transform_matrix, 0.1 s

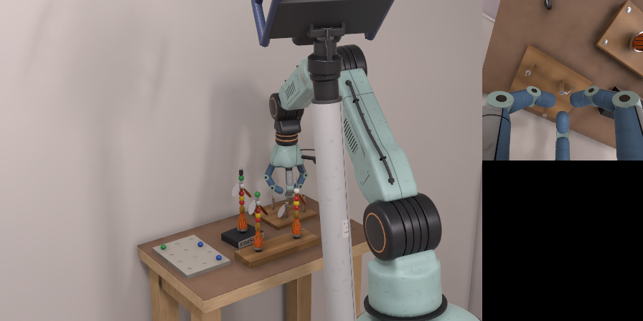R 537 -151 83, 0 0 -100, 0 100 0, 22, tips 0 -18 132, 17 9 133, -16 9 133. Base. Camera -991 1041 937, 77 -53 -36, -57 -82 -2
matrix: -1.000 0.003 -0.004 0.537 0.003 1.000 -0.001 -0.151 0.004 -0.001 -1.000 0.083; gripper: 0.022; thumb: 0.000 -0.018 0.132; index: 0.017 0.009 0.133; middle: -0.016 0.009 0.133
base: 0.000 0.000 0.000

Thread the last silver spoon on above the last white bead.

matrix: -1.000 0.009 -0.004 0.538 0.009 1.000 -0.001 -0.151 0.004 -0.001 -1.000 0.071; middle: -0.016 0.010 0.133
